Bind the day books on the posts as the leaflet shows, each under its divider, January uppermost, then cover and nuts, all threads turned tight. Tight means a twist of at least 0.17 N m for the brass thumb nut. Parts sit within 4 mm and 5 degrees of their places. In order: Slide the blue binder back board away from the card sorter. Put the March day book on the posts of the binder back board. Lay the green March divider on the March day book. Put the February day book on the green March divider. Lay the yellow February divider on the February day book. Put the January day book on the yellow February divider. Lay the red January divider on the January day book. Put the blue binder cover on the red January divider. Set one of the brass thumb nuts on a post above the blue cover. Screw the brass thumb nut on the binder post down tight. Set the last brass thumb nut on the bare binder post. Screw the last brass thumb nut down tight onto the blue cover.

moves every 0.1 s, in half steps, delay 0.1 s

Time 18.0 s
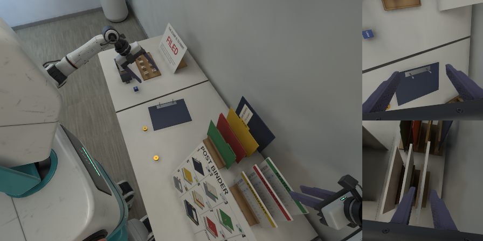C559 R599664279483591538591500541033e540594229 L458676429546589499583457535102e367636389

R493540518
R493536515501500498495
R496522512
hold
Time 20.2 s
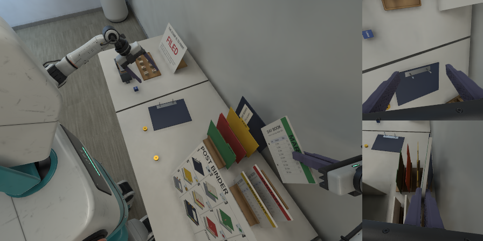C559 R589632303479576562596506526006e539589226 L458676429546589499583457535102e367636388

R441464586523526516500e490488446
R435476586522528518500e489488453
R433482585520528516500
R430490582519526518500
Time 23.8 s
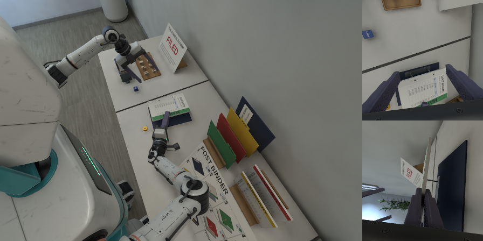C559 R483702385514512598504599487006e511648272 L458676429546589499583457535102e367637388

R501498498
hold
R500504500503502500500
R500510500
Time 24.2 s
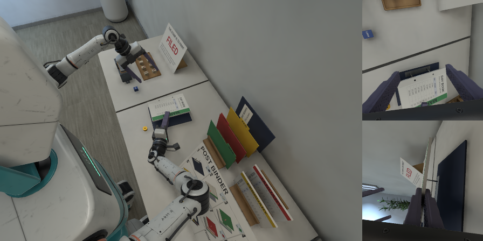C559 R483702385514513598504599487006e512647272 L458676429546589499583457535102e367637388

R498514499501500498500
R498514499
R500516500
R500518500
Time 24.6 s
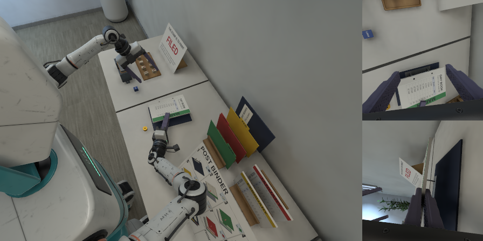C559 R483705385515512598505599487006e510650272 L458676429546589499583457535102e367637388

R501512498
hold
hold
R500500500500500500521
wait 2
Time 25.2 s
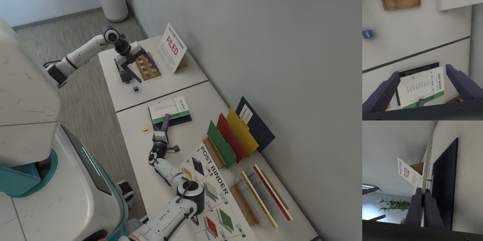C559 R483707385515512598504599487006e508651272 L458676429546589499583457535102e367637388

hold
R500500500500500500521
hold
hold
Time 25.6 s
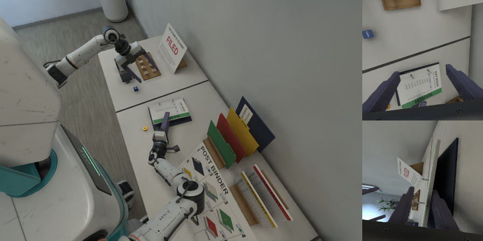C559 R483707385515512598504599487048e508651272 L458676429546589499583457535102e367637388

hold
R500498500501500498520
hold
hold
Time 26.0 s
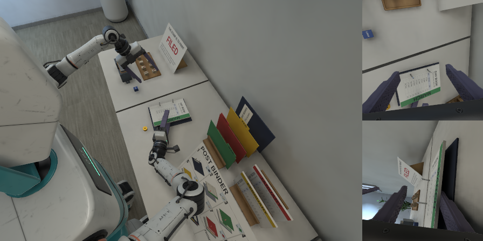C559 R483707385515512598505599487069e508651272 L458676429546589499583457535102e367637388

hold
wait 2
R502502501489500504500
R502504501475502505500
R499502494468500505500
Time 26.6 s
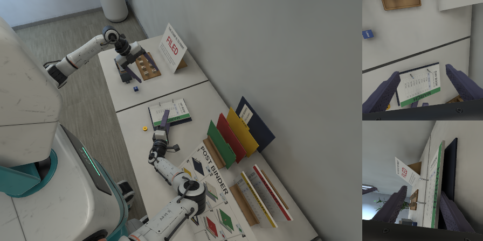C559 R483707385515518597503598482069e509650272 L458676429546589499583457535102e367637388

R495500483465498505500e532442511
R492482465472494503500e540432504
R488464451478490498496
R491440467489480494500
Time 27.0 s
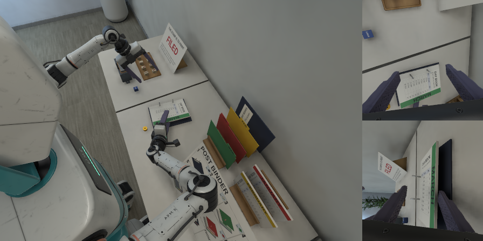C559 R482705379512539591503592460069e517638274 L458676429546589499583457535102e367637388

R496422492499470489492
R502418504504466485500
R503422505505466484497e531422481
R506428502507466482500
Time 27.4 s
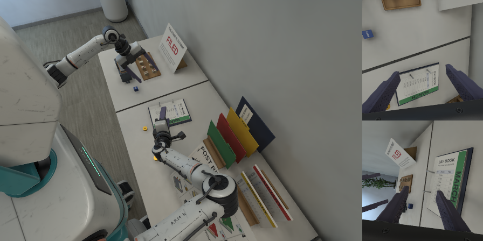C559 R481688377496540592520590461058e526622270 L458676429546589499583457535102e367637388

R511432499505466481497
R515434494505468481500
R519436492506468479497
R522440489505468478500
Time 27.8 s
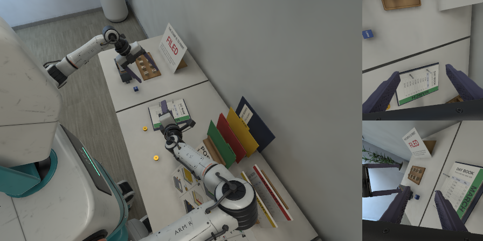C559 R484674376479538590541587473052e532608264 L458676429546589499583457535102e367637388

R527444486505470478497
R531448481505470478500
R535454477503470477497
R538458472502472476500
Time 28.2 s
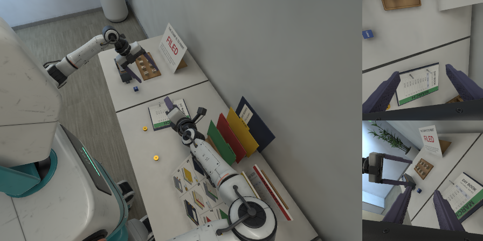C559 R490661373465540585560579488046e536603253 L458676429546589499583457535102e367637388

R542462467503472474496
R546466463503472474500
R551472459501474473497
R554478456499476473500
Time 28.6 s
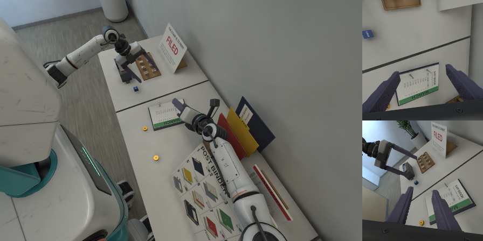C559 R500653365457546578576565503039e539604242 L458676429546589499583457535102e367637388

R556484453497476472496
R560490448497476472500
R565496445496478471500
R568502442494478469500
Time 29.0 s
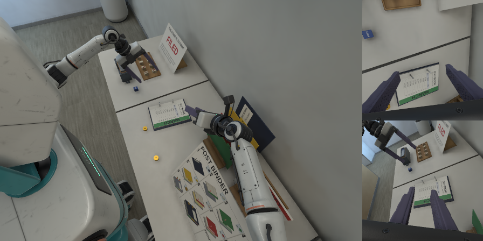C559 R513650354455557569586547517035e540603234 L458676429546589499583457535102e367637388

R569508440492480468500
R572518437490482468500
R573524436488482467500
R575532437487484469500
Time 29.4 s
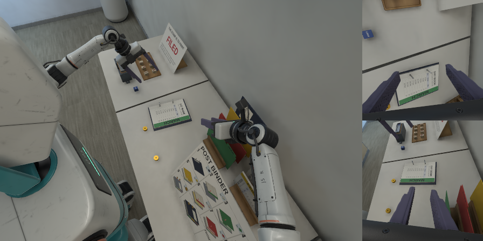C559 R529653341461571559592527528035e541600228 L458676429546589499583457535102e367637388

R572540440485486467500e499486489
R571548442484486469500e498484490
R565554445483488470500
R553562460483492473500
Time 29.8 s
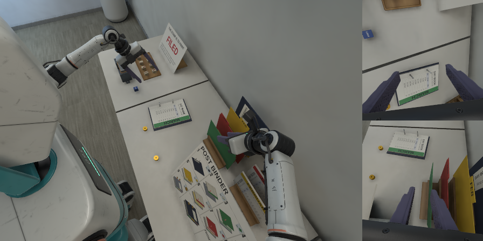C559 R545662328474584547593508537035e540598225 L458676429546589499583457535102e367637388

R535562477485494480500
R516540490492496488500
hold
R500500500
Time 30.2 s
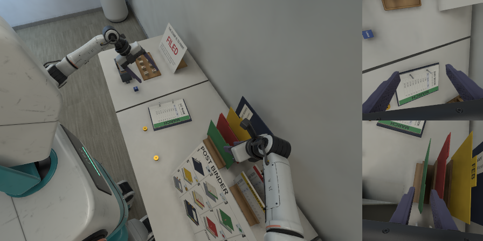C559 R551672323483590539591500541035e540598226 L458676429546589499583457535102e367637388

hold
R500504503
R497520510
R493540518500500500493
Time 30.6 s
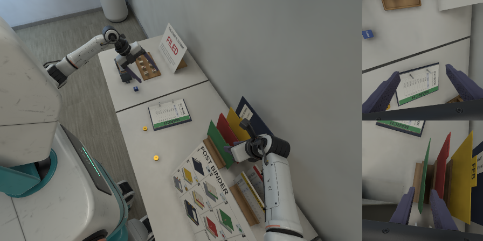C559 R551673324483590539592499540035e540598226 L458676429546589499583457535102e367637388

R492548519
R492544519500500500486
R492540516
R492536516
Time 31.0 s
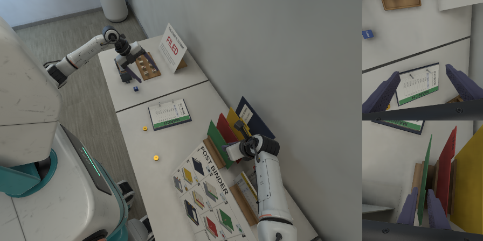C559 R549683328483591539591500540021e541603231 L458676429546589499583457535102e367637388

R497522510
hold
R500500500
R498500499500500500479
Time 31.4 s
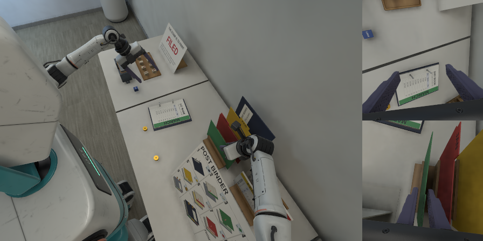C559 R549687330483591539591500540021e541605234 L458676429546589499583457535102e367637388

hold
hold
hold
hold
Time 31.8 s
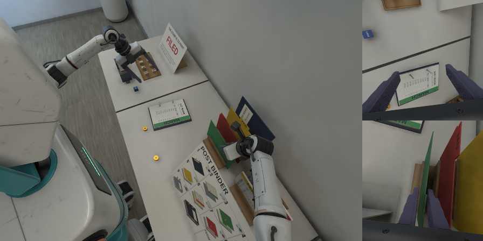C559 R549687329483591539591500540007e541605234 L458676429546589499583457535102e367637388

hold
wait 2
R500470500
R499440502502500501500
R490422512502504507500
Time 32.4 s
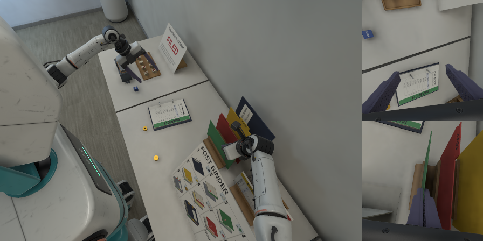C559 R549685329483591539591500540001e541604233 L458676429546589499583457535102e367637388

R477422522504510514500e497470500
R460432537509516520500e497474503
R445448545510518526500e498488506
R438460550510520529500
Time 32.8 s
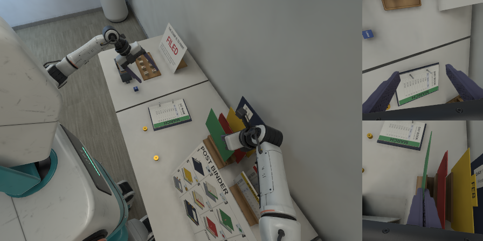C559 R544668334478587544594507534001e540598233 L458676429546589499583457535102e367637388

R437468552512520530500
R436474553513520529500
R434476552514520527500
R431478553514520527500
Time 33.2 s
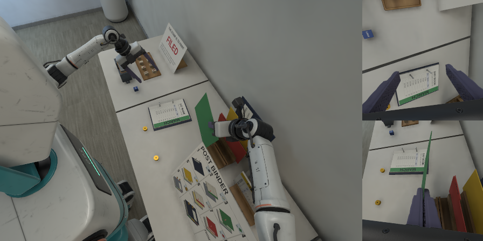C559 R530661345467577554594526521001e540599235 L458676429546589499583457535102e367637388

R433484551513520529500
R433490551513520529500
R436492551514522527500
R437496546514522527500
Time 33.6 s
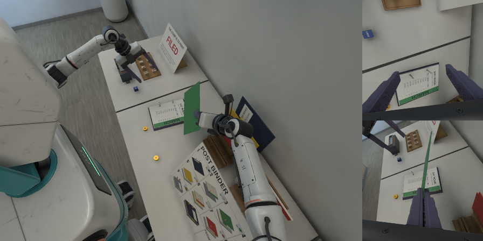C559 R515657357462564567589544509001e540602237 L458676429546589499583457535102e367637388

R439498543513522526500
R442502543513522526500
R443508541513522526500
R448514538513522526500
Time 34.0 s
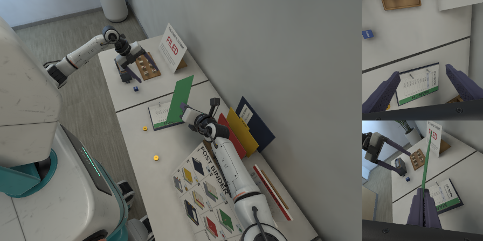C559 R501657367463549579580560500001e539604242 L458676429546589499583457535102e367637388

R453514536513524526500
R456518531511524524500e480484559
R460524530511524524500e480508556
R466532526510526526500e480528553
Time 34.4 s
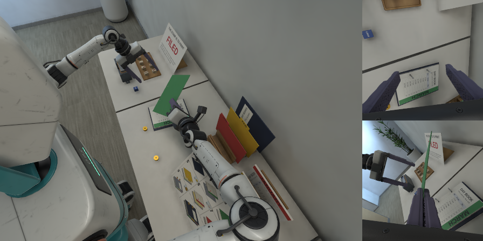C559 R490660374469535588566575493001e536600254 L458676429546589499583457535102e367637388

R471534523508526525500e482546547
R475540521509526523500e482564535
R478542518509526523500e478574534
R480546515508526525500e474580528
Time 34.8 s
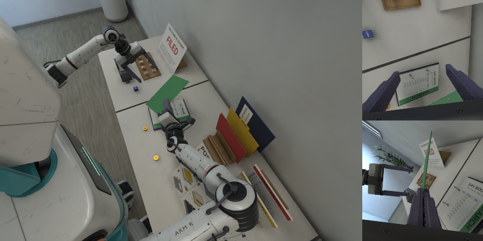C559 R483668380481524595548587487001e531610264 L458676429546589499583457535102e367636388

R484552513508526525500e472588518
R488556511508526525500e466586516
R491562508508524525500
R495570506508524525500
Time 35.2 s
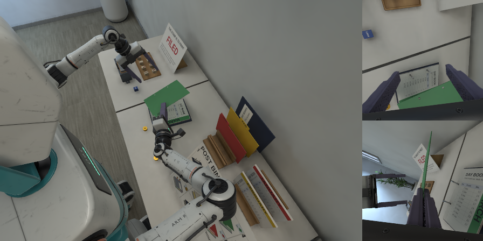C559 R480680383497517599528595485001e525629269 L458676429546589499583457535102e367637388

R499578502505526525500
R500580500504520521500e448572504
R501574498504514514500e452554505
R501546498502508507500
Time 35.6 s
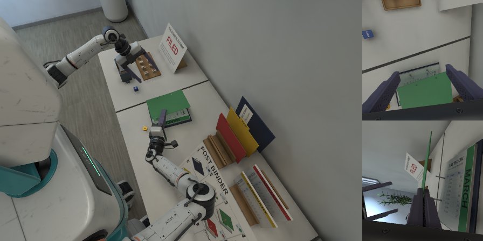C559 R479696384512513599508599486001e514647270 L458676429546589499583457535102e367637388

hold
hold
R500506500
R502512501
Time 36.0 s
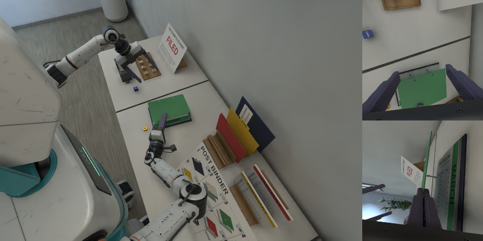C559 R479702383515512598504599487001e510652270 L458676429546589499583457535102e367637388

R500514500
R500514500
R497516500
R500516500
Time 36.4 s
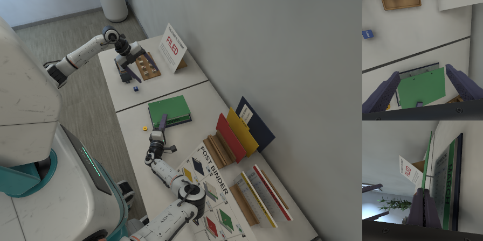C559 R479705383515512598504599487001e509653270 L458676429546589499583457535102e367637388

R500510500
hold
hold
R500500500500500500527
hold
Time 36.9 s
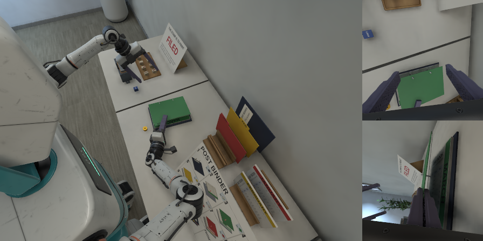C559 R479707383515512598504599487001e507654270 L458676429546589499583457535102e367637388

hold
hold
hold
hold
R500500500500500500526
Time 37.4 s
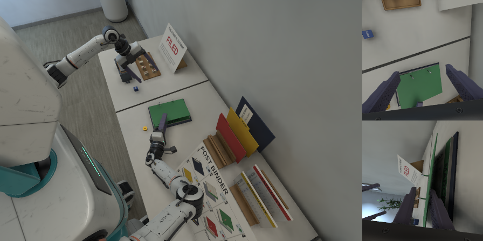C559 R479707383515512598504599487028e507654270 L458676429546589499583457535102e367637388

hold
hold
hold
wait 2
R500500500487500503500
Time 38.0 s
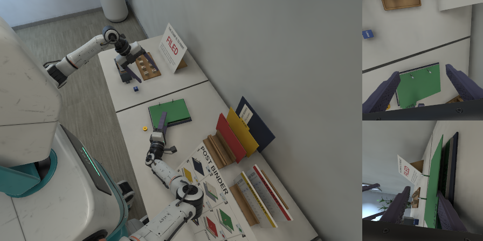C559 R479707383515512598504599487055e507654270 L458676429546589499583457535102e367637388

R500502497476500504500
R499502489468500505500
R496504473465500505500e536448509
R489494444471500504500
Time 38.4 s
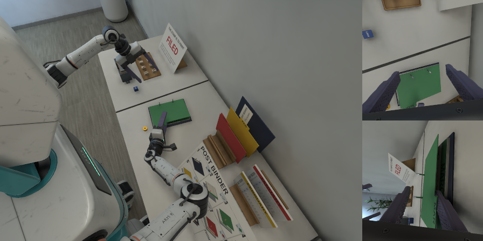C559 R479708382514528595502596472055e512649270 L458676429546589499583457535102e367637388

R486480422479498504500
R487444440493492502500
R490408474506486499496e546440478
R497392487511480496500e546430475
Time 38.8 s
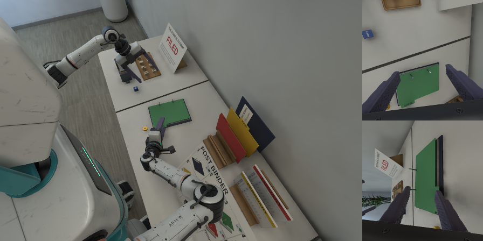C559 R477701369511542590501591458054e522639267 L458676429546589499583457535102e367637388

R506390487513478493494e547426464
R517392483514476489500e545424454
R525396476513476484500e543420444
R534402468511476480500e541418428
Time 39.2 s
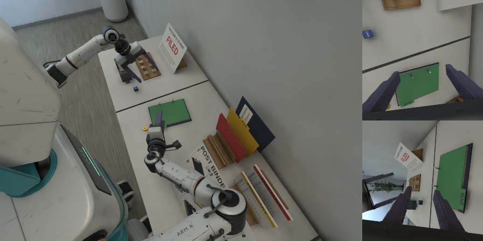C559 R478678366498534594512594467048e532623260 L458676429546589499583457535102e367637388

R542410462509474476496e533418418
R551420456509474474500e525426407
R555428452507476472500
R559438447506476471500
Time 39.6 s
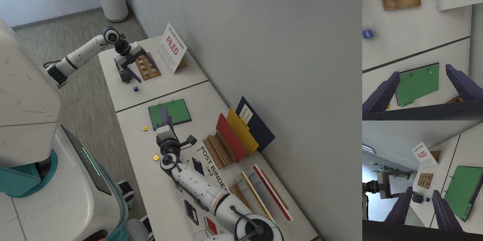C559 R487658358486529595533592478044e539605242 L458676429546589499583457535102e367637388

R561448444505478468497
R565458442502478468500
R566464441502478468500
R570470439501480467500
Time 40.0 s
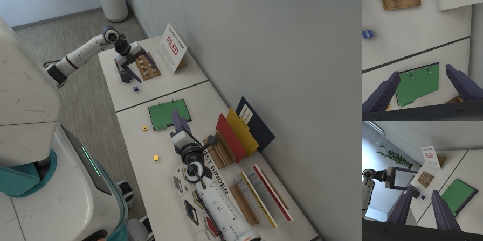C559 R500646345476530592557582488041e540597218 L458676429546589499583457535102e367637388

R571478434498482467497
R573484433497480469500
R574490431497480469500
R577494428495480468500
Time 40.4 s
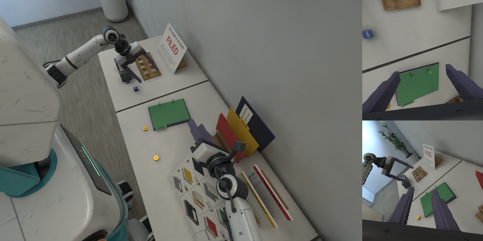C559 R516641331471537588576565498038e535602198 L458676429546589499583457535102e367637388

R575500427495480468496
R575504427494480469500
R576510425492482468500
R578516424490482468500
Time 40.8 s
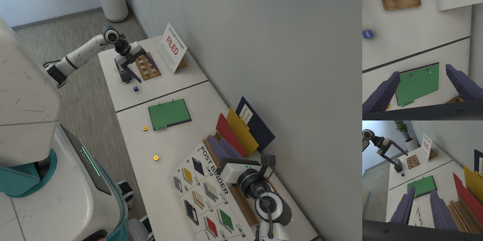C559 R533640315469547583589544509034e530604188 L458676429546589499583457535102e367637388

R576520423488482470500
R576524423488482470500
R576530423487482471500
R573536423484482472500e502490507
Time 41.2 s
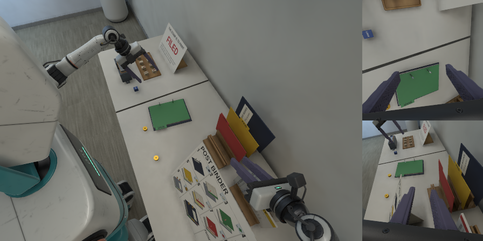C559 R550644298471560575595523519034e528604184 L458676429546589499583457535102e367637388

R570540423482482472500
R569544422477482474500
R566554422476484475500
R562564424475486477500
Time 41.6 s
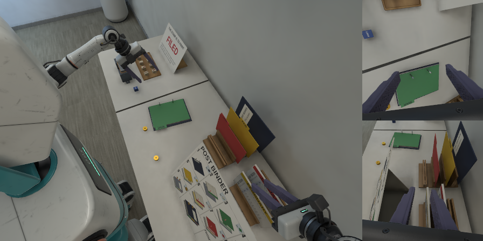C559 R566652280475574562595507530034e529603185 L458676429546589499583457535102e367637388

R552570429472486480500
R537574448473488486500
R522570469478492489500
R509544486485496493500
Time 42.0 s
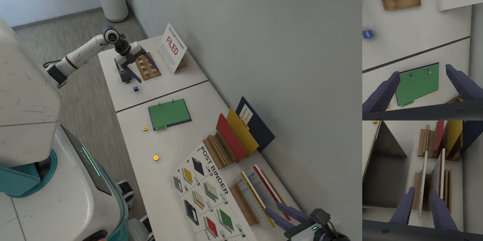C559 R577667265481587545592500539034e531604188 L458676429546589499583457535102e367637388

R502514494494500498500
R500500500
hold
hold
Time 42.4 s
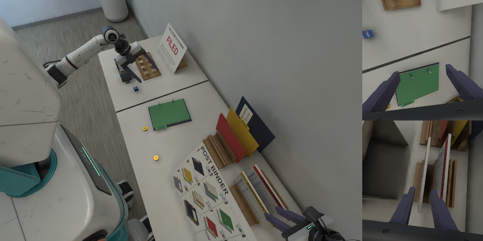C559 R578673263483590539591500541034e532605190 L458676429546589499583457535102e367637388

hold
R495520509
R492540519500500500496
R491546521
R492542519500500500491e504504511
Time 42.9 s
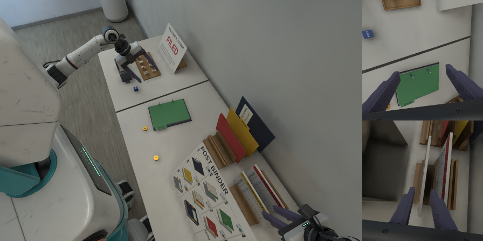C559 R577677265483591539591500541034e532606191 L458676429546589499583457535102e367637388

R492540516e508504509
R492536516e506506508
R497522510e503504505
R500506503
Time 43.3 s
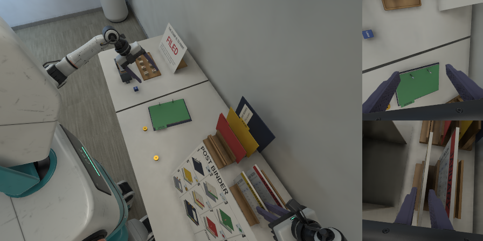C559 R575686269482591539591500541025e533607193 L458676429546589499583457535102e367637388

hold
R500498500500500500474
R500500500
hold
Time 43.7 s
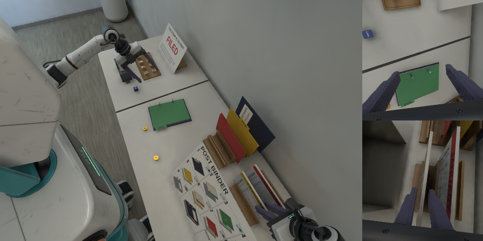C559 R575687269482591539591500541025e534607194 L458676429546589499583457535102e367637388

hold
hold
hold
R500472500
R499442502
